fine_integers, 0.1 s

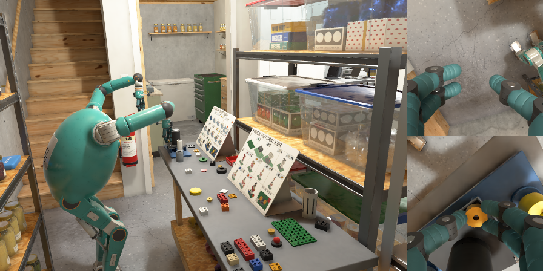R 516 50 74, 0 -1 -100, 74 67 -1, 14, tips 0 -17 145, 12 14 146, -12 14 146. L 441 347 242, -1 0 -100, -58 -81 0, 31, tips 0 25 145, 12 -23 147, -12 -23 147. Base. Camera -259 -1866 683, 46 84 -27, 87 -49 -3
51595,5036,7380,12775,28675,-113,1415,0,-1705,14500,1152,1417,14614,-1152,1423,14621,44055,34691,24211,-29877,9646,107,3100,0,2480,14537,1151,-2335,14670,-1152,-2326,14673,0,0,0

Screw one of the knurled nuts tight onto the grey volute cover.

51722,5081,7478,12917,28598,-94,1478,0,-1867,14502,1151,1566,14615,-1151,1575,14621,44070,34708,24197,-29878,9648,108,3167,0,2448,14533,1151,-2371,14679,-1152,-2362,14682,0,-17,-3
